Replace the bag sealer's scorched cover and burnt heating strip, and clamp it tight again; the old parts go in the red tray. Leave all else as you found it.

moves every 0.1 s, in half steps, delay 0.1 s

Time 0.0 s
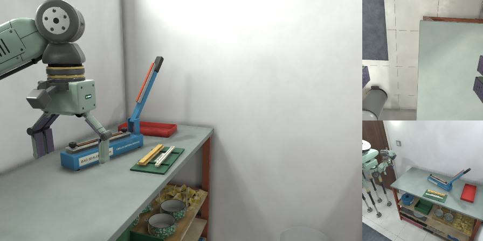C514 R450553382500600500404500529120e372535365

hold
R500496500
R500484500e500484500
R500468500e500468500
R500456500e500458500
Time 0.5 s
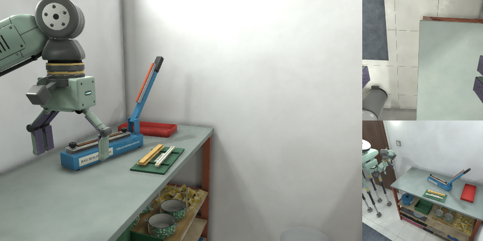C514 R450550382500600500404500529120e373534365

R500448500e504454499
R500452500e502456499
R500462498e500462500
R500464500e500462500
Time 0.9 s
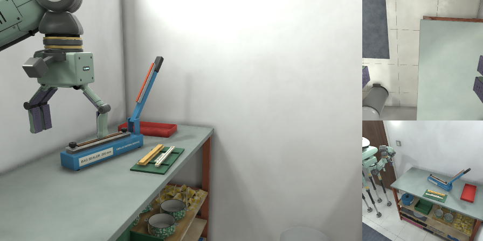C514 R450540382500600500404500529120e373524365

R500460500e500460500
R500460500e500458500
R500462500e500460502
R500462500e500460502
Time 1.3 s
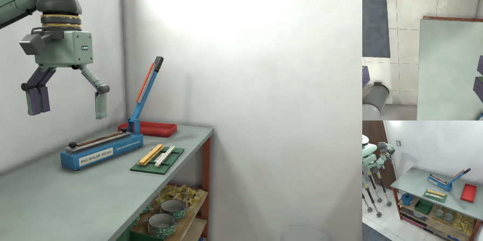C514 R450531382500600500404500529120e373515365

R500468500e496462501
R500482500e496474501
hold
hold
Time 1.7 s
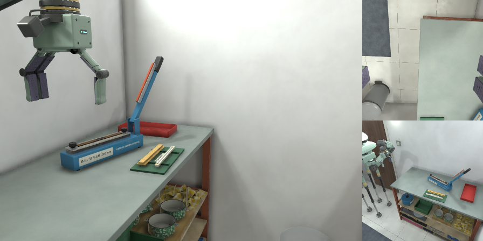C514 R450525382500600500404500529120e372508365

hold
hold
hold
B500499500
B502497502
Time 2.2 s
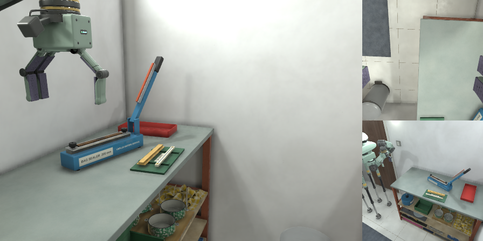C514 R450525382500600500404500529120e372508365

B504493504
B506489506
B508485508
B510482509
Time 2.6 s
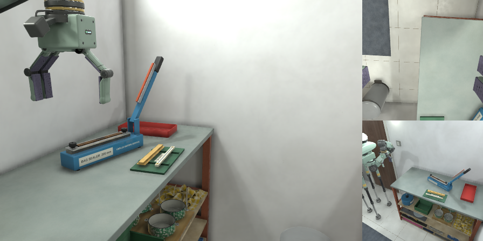C514 R452525384500600500404500528120e374508365

B513479511
B514476513
B516472515
B517470516
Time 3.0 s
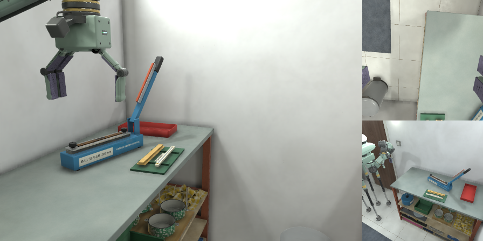C514 R458525388500600500403500525120e380508367

B519467518
B520465519
B522463520
B523461521
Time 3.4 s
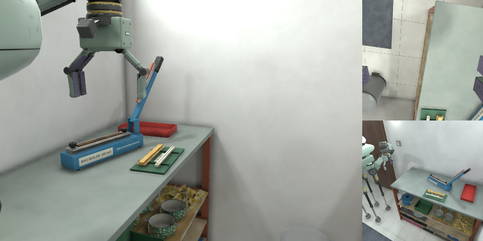C514 R467525395500600500402500519120e390508370

B524459522
B524458523
B525457523
B526457523
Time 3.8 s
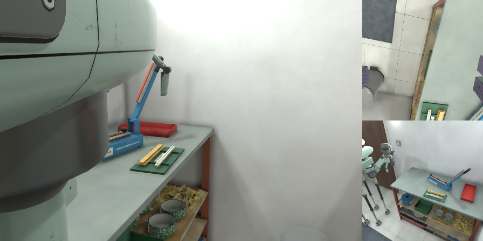C514 R477525405500600500401500512120e402508374

B525457523
B525456524
B525457524
B526457523
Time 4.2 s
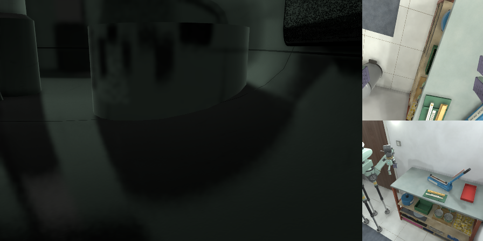C514 R487525416500600500400500505120e414508380

B525459522
B524459522
B523460522
B522462521
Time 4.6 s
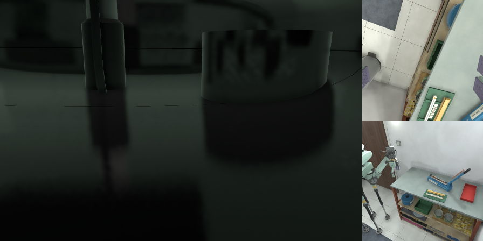C514 R496525427500600500400500498120e426508386

B521464519
B519466518
B518469517
B516472515
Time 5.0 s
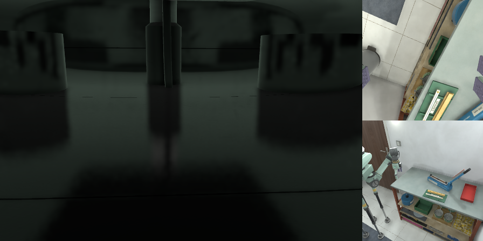C514 R503525437500600500400500493120e436508392

B515475514
B513478512
B510481510
B508484508
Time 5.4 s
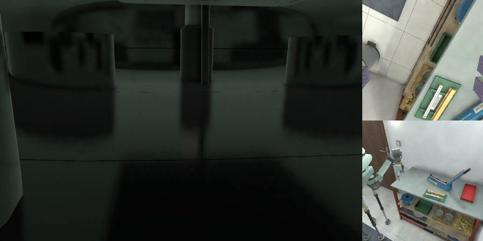C514 R507525444500600500401500489120e442508397

B507488506
B505492505
B503496503
B501498501
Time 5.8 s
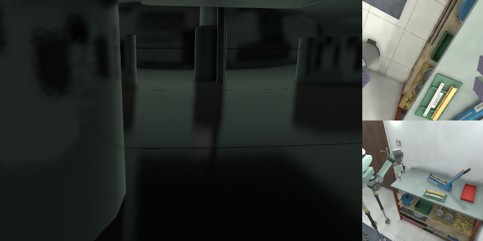C514 R509526447500600500401500487120e446508399

B502497501
B506494503
B510489506
B513485508
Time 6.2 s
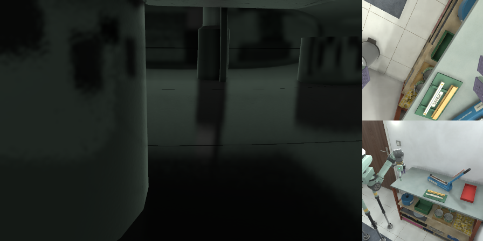C514 R509525449500600500401500486120e446508400

B516482510
B520479512
B523476514
B526472515
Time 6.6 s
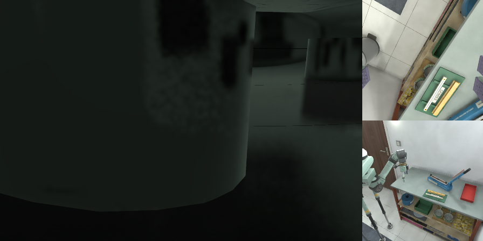C514 R512525457500600500401500483120e450508406

B528470517
B531467519
B533465520
B536462521
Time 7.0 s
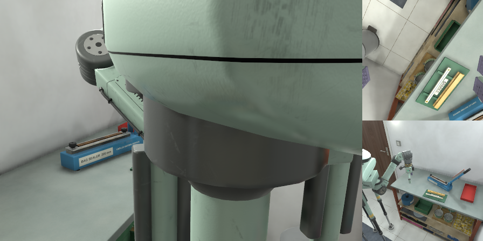C514 R515525471500600500403500478120e456508416

B537460522
B539459523
B540459523
B541457524
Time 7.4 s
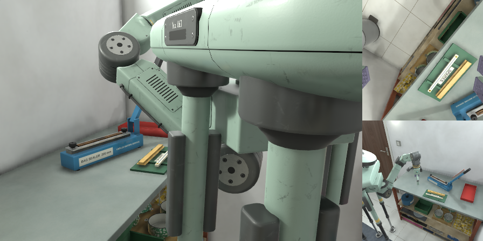C514 R519525490500600500404500471120e463508431

B540457524
B541456525
B541457524
B540458523
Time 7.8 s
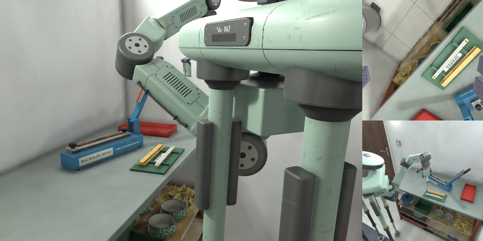C514 R521525511500600500407500464120e470508447

B539459523
B539460523
B537462522
B535463521
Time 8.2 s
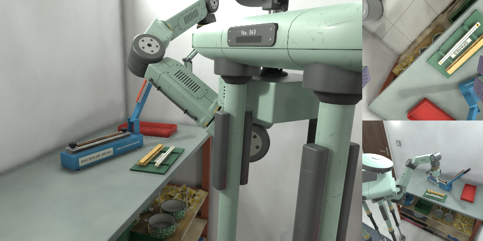C514 R522525530500600500409500457120e475508464

B533465520
B532466519
B528470517
B525473515
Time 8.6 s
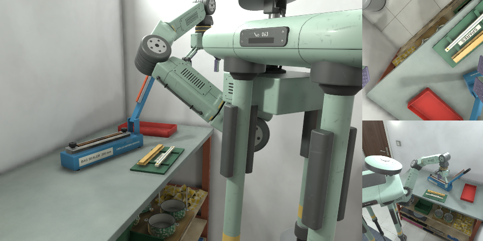C514 R521526547500600500412500452120e479508478

B522476513
B519479512
B516483510
B513486508
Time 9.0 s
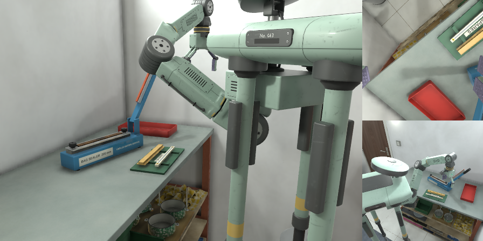C514 R520525558500600500414500449120e481508488

B510490505
B506493503
hold
hold
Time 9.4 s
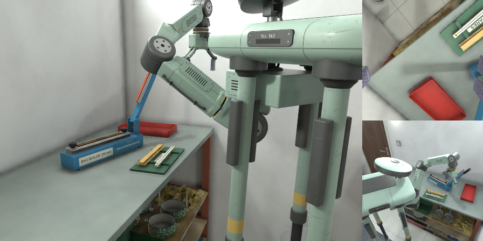C514 R520526562500600500415500447120e482508492

hold
hold
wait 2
B501500499
B506499491
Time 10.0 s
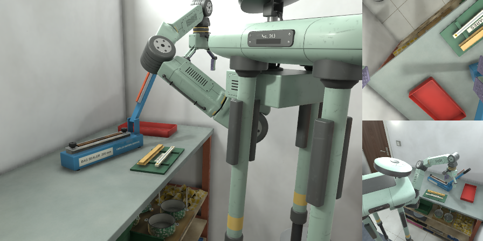C514 R520525562500600500415500447120e482508492

B517496476
B529493459
B538491447
B540491443
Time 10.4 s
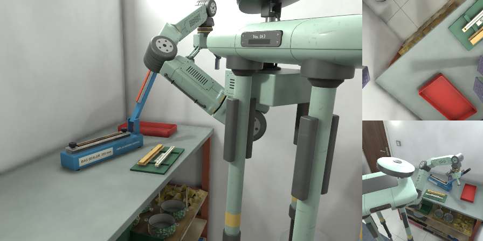C514 R527525572500600500412500453120e484508506

B536492448
B529493458
B517496476
hold
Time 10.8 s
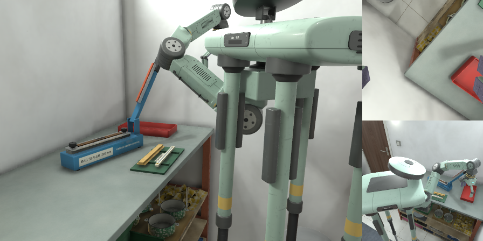C514 R544526595500600500405500468120e492508536

hold
hold
hold
hold
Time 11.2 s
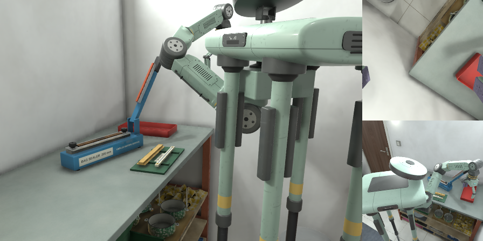C514 R546525596500600500405500469120e493508538

hold
R503498497501504496500
R508494494501508488500
R518488486501514478500
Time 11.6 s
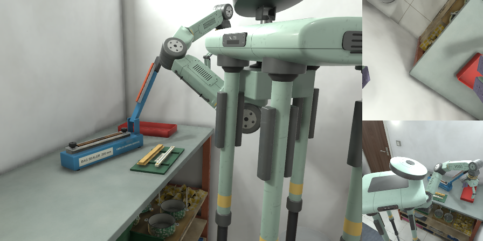C514 R546525596501600500405501470120e492508538

R526480478502522468500
R535470468502532459500
R541462461503540453500
R540460454503542453500e478554521
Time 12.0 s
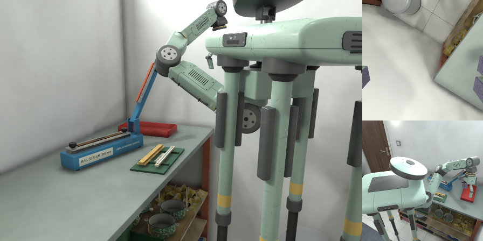C514 R552521591524597500404524486120e487516540

R540458448504546451500e482554522
R533456444503548453500
R525458442503550455500
R517462440501552457500
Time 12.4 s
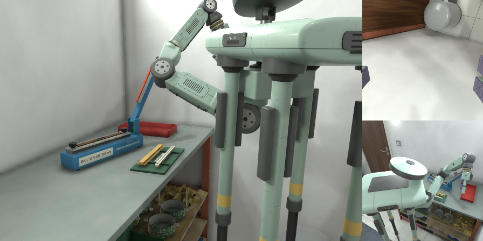C514 R560512581554583490419555518120e483528545

R509466440501552461500e503556544
R499470438501554461500e509554546
R491474438501556463500e515556549
R482480442502558466500e520558552
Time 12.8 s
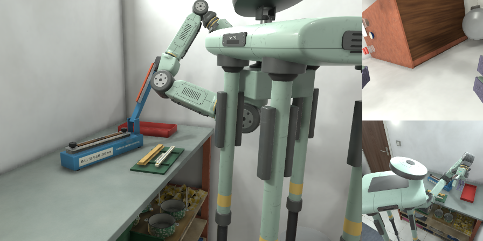C514 R562504567569565467452575546120e484540554

R475486444502558468500e526552554
R468494447503558470500e529550550
R461500451505560470500e534550552
R453504455507560471500e539546551
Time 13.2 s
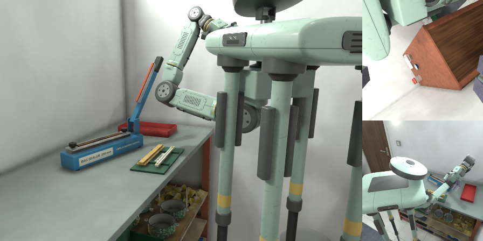C514 R556501555563549440494580560120e489552565

R448510460509560473500e549548558
R443516463511560474500e576550575
R440522468515560475500e602552585
R436528476518558476500e612538580
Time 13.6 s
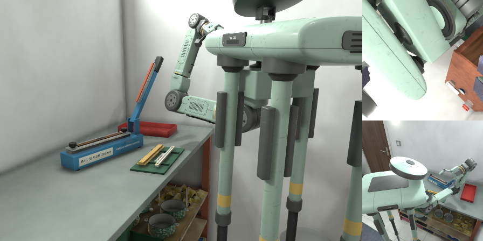C514 R545502546541543419538572558120e500563578

R432532477521558474500e618522571
R429538480523556475500e615512558
R425542485527556476500e608492546
R425546487531554475500e610480540
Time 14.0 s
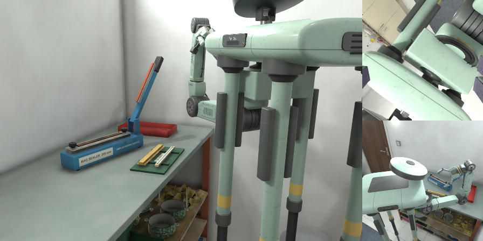C514 R530509540515550415573553544120e524569593

R426550492533552475500e608460531
R423552495535550474500e605440524
R425554496539548475500e606418514
R426558498541546475500e597400502
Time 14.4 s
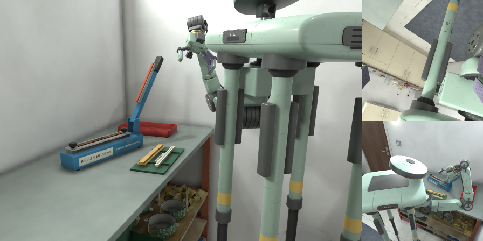C514 R513520538497569427594527521120e547561600

R425560502543546476500e582382487
R427560502545544478500e542392480
R427562504547544479500
R426562508548544481500
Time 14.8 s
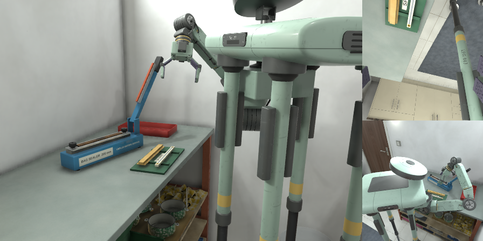C514 R497533538492589454600506494120e561539598

R432556510546542483500
R440550510541538485500
R451542508533530490500e463442468
R467530506524520494500e468462478
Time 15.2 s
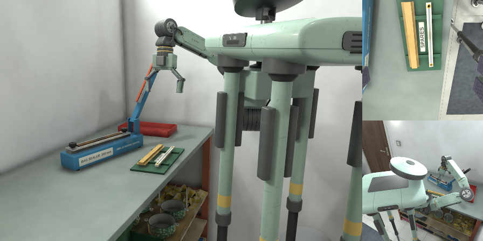C514 R482546541497599487593498464120e555520591

R480516505515512498500
R491506502508506500500
hold
hold
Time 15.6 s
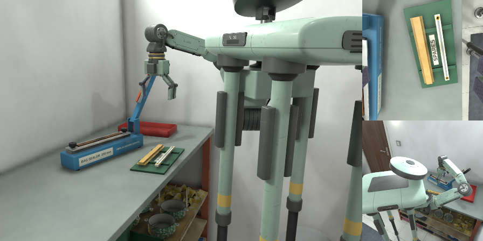C514 R477550542500600500589500454120e551514588

hold
hold
R499500498
hold
hold
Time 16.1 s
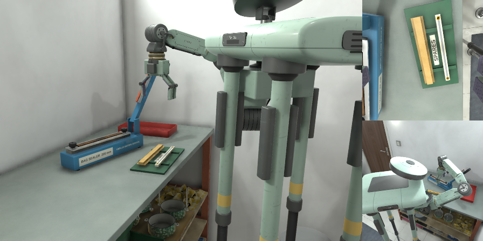C514 R477550542500600501589500454120e551514587

hold
R484506492500494500460
R463512483500486500460
R439520472500476500460
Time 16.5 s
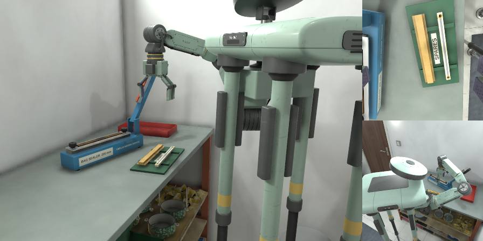C514 R474551540500600500590500457120e549514587

R426524465500470500500e417514485
R415528460500466500500e406520481
R411528459500466502500e407520475
R412528457500466502460e411520469
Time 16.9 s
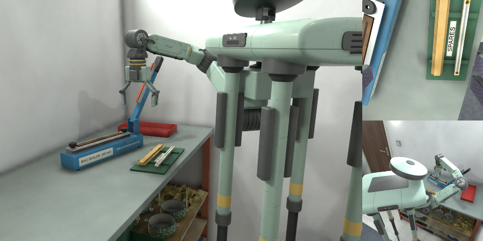C514 R458557533501600500598499479111e531517584

R412528457500464502460e414524466
R409530459500464502460
R409530459500464502460
R411528459499464504460
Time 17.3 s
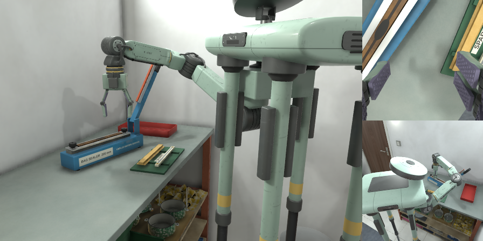C514 R438563524501600500600499505075e512521576

R409528459499464504500
R409528459500464502500
R411528459500466502500
R415528460501466502500
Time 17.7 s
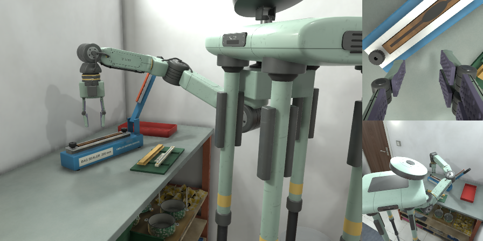C514 R419569514501600500595499532040e495527563

R422526464501468502500
R441520473500476502500
R459514482499484504500
R479506493
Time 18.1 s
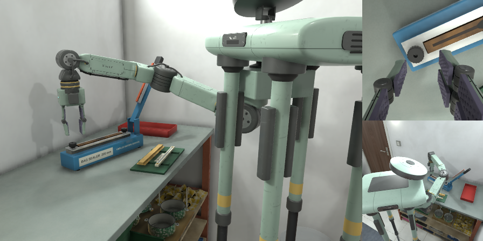C514 R404574507501600500586499551040e483532548

R492500498500498502500
hold
hold
R500520500
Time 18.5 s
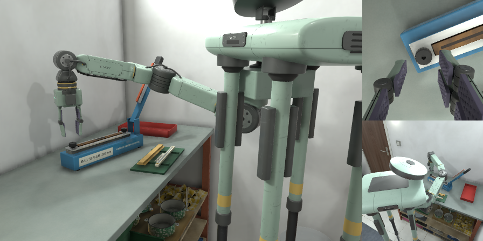C514 R402574507500600500585500553040e482533545

R500540500
R500548502
R500540502
R502524500
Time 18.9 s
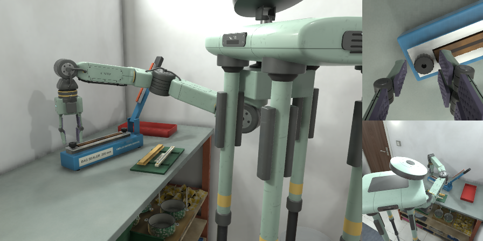C514 R402583507500600500585500552040e482536547

hold
hold
R500498500500500500477
hold
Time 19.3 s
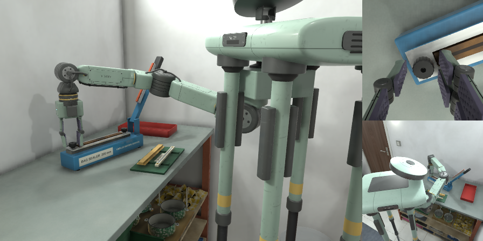C514 R402585507500600500585500552040e482537548

hold
hold
hold
hold
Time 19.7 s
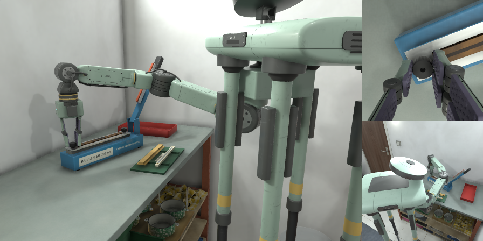C514 R403584507500600500585500552024e482537548

hold
R498500500500500500490
hold
hold
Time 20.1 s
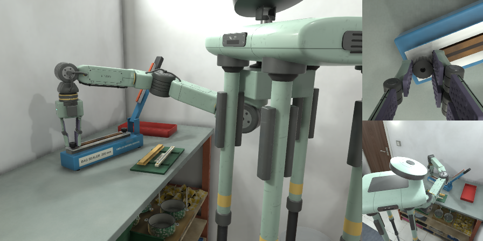C514 R403584507500600500585500552024e482537548

hold
hold
R498500500500484502500
R498500500500464502500
R498500500500432500500
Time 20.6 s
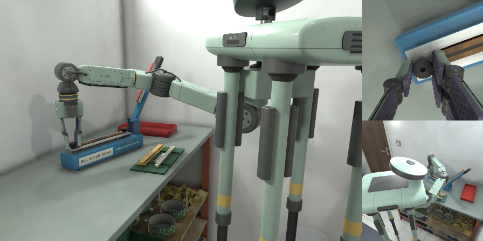C514 R403584507500600500583500556024e482537548

R498500500500404500500
R498500500500390502500
R498500500500386502500
R498500500500388502500
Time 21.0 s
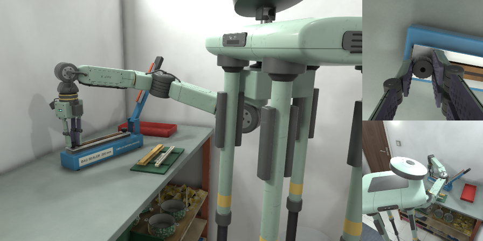C514 R403584507500600500533500595024e481538548

R498500500500388500500
R500500500500386500500
R500500500500386502500
R500500500500386502500
